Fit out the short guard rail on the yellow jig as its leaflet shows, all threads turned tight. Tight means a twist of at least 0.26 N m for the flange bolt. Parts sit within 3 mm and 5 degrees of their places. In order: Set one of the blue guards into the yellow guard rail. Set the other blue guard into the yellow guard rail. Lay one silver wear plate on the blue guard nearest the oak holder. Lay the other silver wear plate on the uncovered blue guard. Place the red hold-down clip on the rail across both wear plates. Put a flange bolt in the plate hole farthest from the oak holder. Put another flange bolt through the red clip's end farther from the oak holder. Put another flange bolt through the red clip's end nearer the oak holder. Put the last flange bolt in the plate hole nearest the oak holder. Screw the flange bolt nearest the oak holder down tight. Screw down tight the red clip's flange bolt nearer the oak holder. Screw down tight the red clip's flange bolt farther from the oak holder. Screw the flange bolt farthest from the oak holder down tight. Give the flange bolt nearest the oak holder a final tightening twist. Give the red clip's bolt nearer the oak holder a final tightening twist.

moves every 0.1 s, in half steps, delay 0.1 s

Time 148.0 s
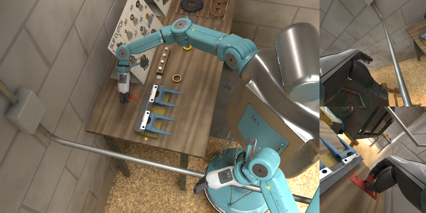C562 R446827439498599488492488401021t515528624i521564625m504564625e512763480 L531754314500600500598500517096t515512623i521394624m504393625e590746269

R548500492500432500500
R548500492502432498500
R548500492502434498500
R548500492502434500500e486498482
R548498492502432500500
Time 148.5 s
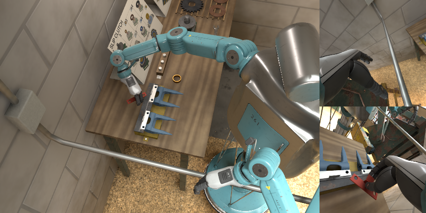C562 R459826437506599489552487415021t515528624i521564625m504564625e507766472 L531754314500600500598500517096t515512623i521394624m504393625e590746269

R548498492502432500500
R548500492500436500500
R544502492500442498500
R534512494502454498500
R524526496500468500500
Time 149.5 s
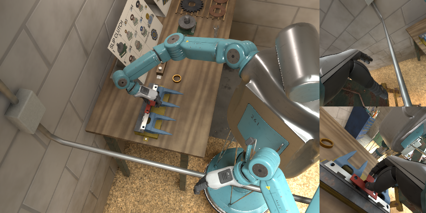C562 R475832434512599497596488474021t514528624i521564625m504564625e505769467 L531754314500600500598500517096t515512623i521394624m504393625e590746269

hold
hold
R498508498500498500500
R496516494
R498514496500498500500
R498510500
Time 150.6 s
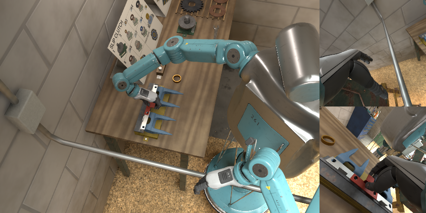C562 R475836434512599497596488476021t514528624i521564625m504564625e505771464 L531754314500600500598500517096t515512623i521394624m504393625e590746269

Rt500499500i500501500m500501500
Rt500499500
Rt500499500i500502500m500502500
Rt500498500i500503500m500502500
Rt500495500i500505500m500506500
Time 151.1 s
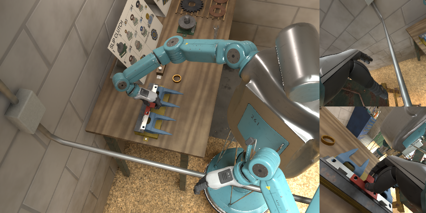C562 R475836434512599497596488476025t515526624i521566625m504566625e505771464 L531754314500600500598500517096t515512623i521394624m504393625e590746269

Rt500496500
hold
Rt501500500
Ri500501500
R500498500
hold
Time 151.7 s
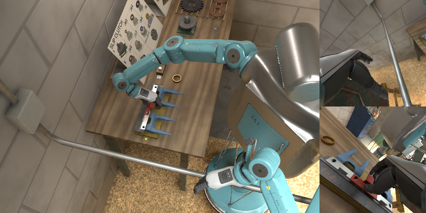C562 R475835434512599497596488476034t515522624i521571625m504572625e505771464 L531754314500600500598500517096t515512623i521394624m504393625e590746269

R500498500
R500498500
R500496500
R500494498
R500484500e494486506
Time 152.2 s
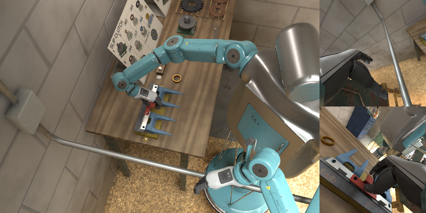C562 R475835434512599497596488476034t515522624i521571625m504572625e505771465 L531754314500600500598500517096t515512623i521394624m504393625e590746269

R500474500e494476512
R502464500e496476516
R502460500e498480514
R500466500e498484510
R500478500
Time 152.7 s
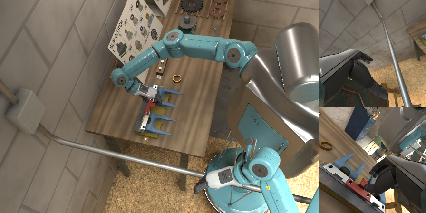C562 R475826434512599497596488476034t515522624i521571625m504572625e504766468 L531754314500600500598500517096t515512623i521394624m504393625e590746269

R500490502500500498500
hold
hold
hold
Rt500497501i500504501m500497498
Rt499487502i498515502m501484488
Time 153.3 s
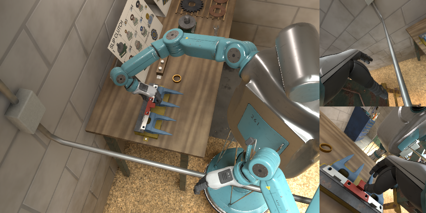C562 R475824434512599497596487476034t515522624i521571625m504571625e504764469 L531754314500600500598500517096t515512623i521394624m504393625e590746269

Rt500476501i496526500m501476472
Rt500473499i495527498m502477457
Rt500478497i496518497m501490465
Rt500487497i498509497m501497480
Rm501500492
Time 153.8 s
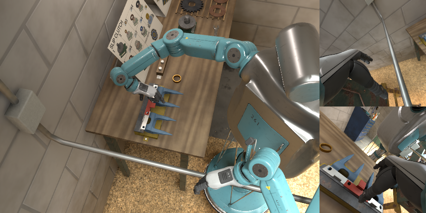C562 R475824434512599497596487476068t515491624i516604624m506544579e504764469 L531754314500600500598500517096t515512623i521394624m504393625e590746269

hold
Ri500503499
hold
R498500498500504500500t501509501i500496500
R494498494500516500500t501515502i500489501
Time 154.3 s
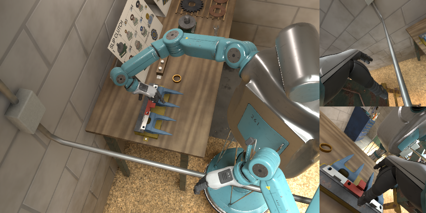C562 R475824434512599497596487475071t515488623i515603625m506544574e504764469 L531754314500600500598500517096t515512623i521394624m504393625e590746269

R488498488502530500500t500515501i499488500
R480496484504546502500t500512500i500493499
R474496476504562502500t500511500i500493499
R470494474504574502500t500512500i500489500
R468494470506582502500t500512500i500488500
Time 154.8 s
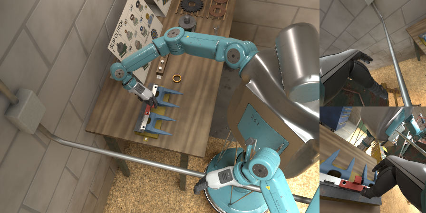C562 R470824429510599495578489439041t515509625i515587625m506544574e505764470 L531754314500600500598500517096t515512623i521394624m504393625e590746269

R466492468506586502500t500510500i500488500
R464492468504586502500t500509500i500488500
R464492468504586502500t500508500i500489500e518458540
R464492466504586502500t500508500i500495500
R466494468506588502500t500503500i500496500
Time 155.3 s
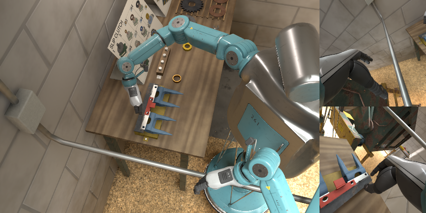C562 R460822421505600496510495401017t515524625i515568626m507544574e510757480 L531754314500600500598500517096t515512623i521394624m504393625e590746269

R468494468506584502500
R470494470504574504500t500504499i501493499m500500499
R472494472504566504500t500502500i500499500m499500500
R476494476502560502500
R480494478502554502500m500500501
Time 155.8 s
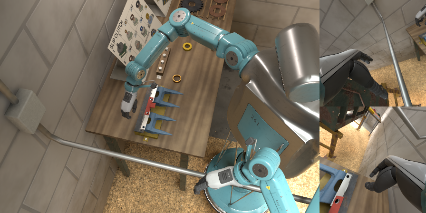C562 R451820414501600499444500417010t515528624i516564625m506544574e511750483 L531754314500600500598500517096t515512623i521394624m504393625e590746269

R484496484502540502500
R488498490500526502500
R494500496500514500500
hold
hold
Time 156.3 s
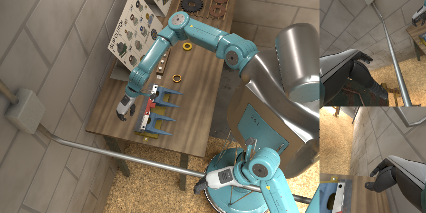C562 R448820411500600500423500436012t515528625i515565626m506544575e510754481 L531754314500600500598500517096t515512623i521394624m504393625e590746269

hold
R500500500 B498500494
B495500481
B491501465
B487501451
B484501441
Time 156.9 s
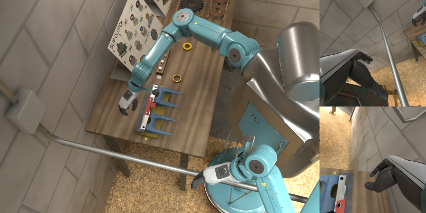C562 R451820420500600500420500440012t515528625i515565626m506544575e517754488 L529754319500600500599500512096t515512623i521394624m504393625e585746271

B482501435
B481502433
B482502434
B484502439
B486501447
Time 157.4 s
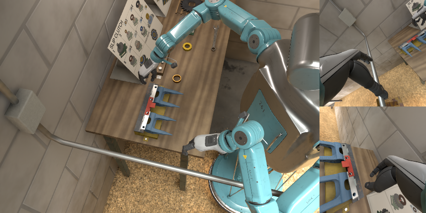C562 R473819462500600500408500461012t515528625i515565626m506544575e554754511 L524754345500600500599500487096t515512623i521394624m504393625e566746284

B489501459
B493501473
B497500489
hold
hold
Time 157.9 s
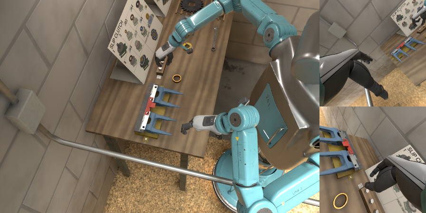C562 R490819482500600500403500474012t515528625i515565626m506544575e576754519 L524754359500600500596500474096t515512623i521394624m504393625e558746293

hold
hold
R495508513
R488518530
R479528548
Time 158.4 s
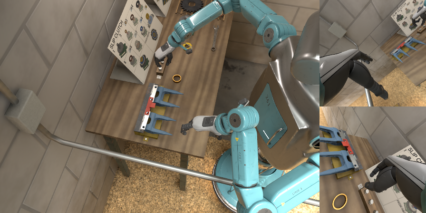C562 R489820482500600500403500474012t515528625i515565626m506544575e575754519 L524754359500600500597500474096t515512623i521394624m504393625e558746292

R475536559
R481548547
R489556528
R495546513
R498528505
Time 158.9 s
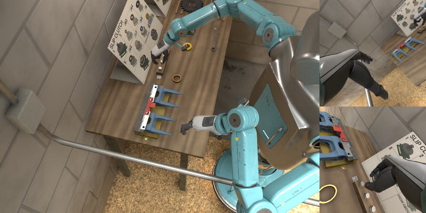C562 R484831494500600500403500474012t515528625i515565626m506544575e574760516 L523754359500600500597500474096t515512623i521394624m504393625e558746293

R500514500
hold
hold
hold
hold
R500510500
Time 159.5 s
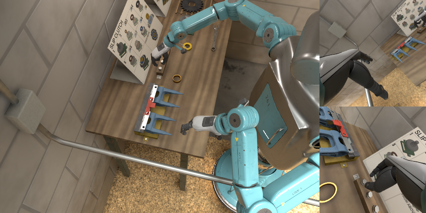C562 R484835494500600500403500474012t515528625i515565626m506544575e573763515 L523754359500600500597500474096t515512623i521394624m504393625e558746293

R500522500
R500532500
R499534498
R500528500
R500516500
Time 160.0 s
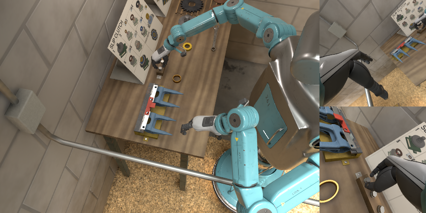C562 R484842494500600500403500474012t515528625i515565626m506544575e572766513 L523754359500600500597500474096t515512623i521394624m504393625e558746293

R500506500
hold
hold
R500500500
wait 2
Rt500506500i500495500
hold
Rt499506500i500494500
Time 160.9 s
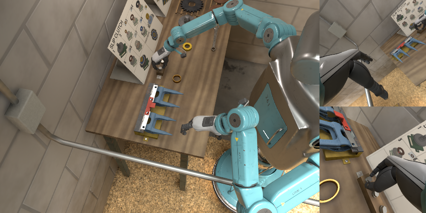C562 R484843494500600500403500474010t515529625i515564626m506544575e572767513 L523754359500600500597500474096t515512623i521394624m504393625e558746293

Rt500506500i501494500
Rt500504499i501495499
Rt501511496i502489496m500500497
R500502500t502518493i503482493
Rt502520492i503481492m500500497
